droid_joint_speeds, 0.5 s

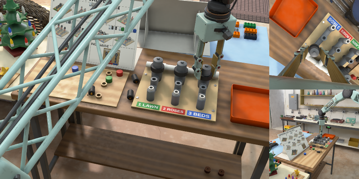R joints 46 60 69 0 51 127, 707 -708 889, 0 0 -100, -11 99 0, 53. Torso joints 177. Base. Camera -273 -190 1662, 75 -18 -63, -21 -98 3

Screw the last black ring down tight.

[0.00, 0.00, 0.00, 0.00, 0.00, 0.01, 0.61, 0.000, 0.000, 0.000, 0.000]
